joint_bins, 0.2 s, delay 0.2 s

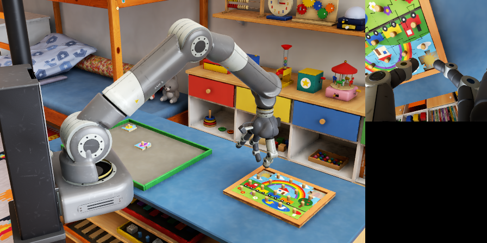R joints -1 49 13 80 -28 61 -89, 701 114 87, 1 -1 -100, 2 100 -1, 28, tips 0 -26 175, 30 121 160, 0 25 178, -30 121 160. Torso joints 739. Base. Camera -130 -1078 845, 37 84 -39, 91 -40 -2

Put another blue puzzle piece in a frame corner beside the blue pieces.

116 121 135 143 125 120 128 46 128 128 128 128 129 127 128 128 128 128 127 129 128 128 128 128
